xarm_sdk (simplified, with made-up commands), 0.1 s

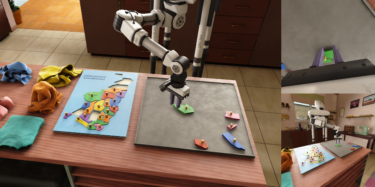R 679 175 848, 0 0 -100, -39 -92 0, 28. Base. Camera 1534 376 1631, -70 -32 -64, -41 91 1
arm.set_servo_cartesian([678.9, 175.0, 848.4, 179.8, -0.1, -23.1])
arm.set_gripper_position(219)
base.move(0.0, 0.0, 0.0)

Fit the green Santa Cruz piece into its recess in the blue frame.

arm.set_servo_cartesian([649.9, 207.2, 844.4, 179.8, -0.1, -22.1])
base.move(0.1, -0.2, 0.0)
